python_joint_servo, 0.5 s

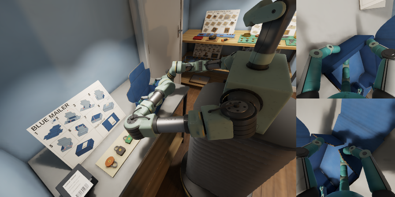R joints 55 33 -57 122 83 -124 -75, 529 -137 44, 53 7 -85, -85 -6 -53, 39, tips 0 -67 146, 8 -3 143, -6 -4 141. L joints 75 24 -86 122 88 -129 -26, 509 78 51, 57 8 -82, 78 27 57, 49, tips 0 66 147, 24 -10 145, -5 -2 140. Torso joints 339. Base. Camera 94 582 677, 48 -59 -65, -84 -53 -13
right.servo_j([0.957, 0.579, -0.998, 2.124, 1.442, -2.158, -1.304])
right.gripper.move(0.039)
right.move_thumb(0.000, -0.067, 0.146)
right.move_index(0.008, -0.003, 0.143)
right.move_middle(-0.006, -0.004, 0.141)
left.servo_j([1.305, 0.424, -1.494, 2.131, 1.541, -2.252, -0.449])
left.gripper.move(0.049)
left.move_thumb(0.000, 0.066, 0.147)
left.move_index(0.024, -0.010, 0.145)
left.move_middle(-0.005, -0.002, 0.140)
torso.move(0.339)
base.move(0.000, 0.000, 0.000)

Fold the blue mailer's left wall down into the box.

right.servo_j([0.957, 0.573, -1.002, 2.110, 1.449, -2.156, -1.307])
right.gripper.move(0.024)
right.move_thumb(0.000, -0.063, 0.147)
right.move_index(-0.004, -0.003, 0.137)
right.move_middle(0.006, -0.004, 0.135)
left.servo_j([1.313, 0.435, -1.446, 2.063, 1.630, -2.184, -0.538])
left.gripper.move(0.052)
left.move_thumb(0.000, 0.074, 0.147)
left.move_index(0.022, -0.011, 0.144)
left.move_middle(-0.002, -0.002, 0.140)
